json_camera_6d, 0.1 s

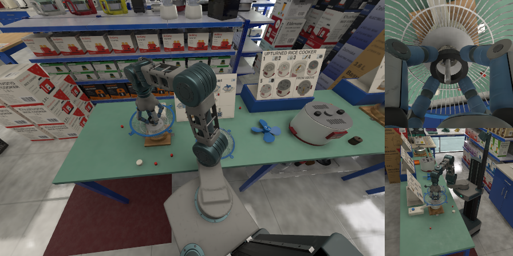R -220 -54 711, 0 63 78, 61 62 -50, 49, tips 0 -34 156, 34 0 157, 0 34 157, -34 0 157. Base. Head -28 51. Camera 1550, 0 -63 -78
{"arm": {"position": [-0.220, -0.054, 0.711], "rotation": [0.796, -0.471, 0.380, 0.606, 0.616, -0.503], "gripper": 0.049, "thumb": [0.000, -0.034, 0.156], "index": [0.034, 0.000, 0.157], "middle": [0.000, 0.034, 0.157], "ring": [-0.034, 0.000, 0.157]}, "base": [0.000, 0.000, 0.000], "head": [-0.490, 0.889]}

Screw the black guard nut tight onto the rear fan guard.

{"arm": {"position": [-0.221, -0.055, 0.712], "rotation": [0.768, -0.498, 0.402, 0.640, 0.595, -0.486], "gripper": 0.034, "thumb": [0.000, -0.020, 0.151], "index": [0.012, 0.000, 0.147], "middle": [0.000, 0.011, 0.147], "ring": [-0.011, 0.000, 0.148]}, "base": [0.000, 0.000, 0.000], "head": [-0.488, 0.889]}
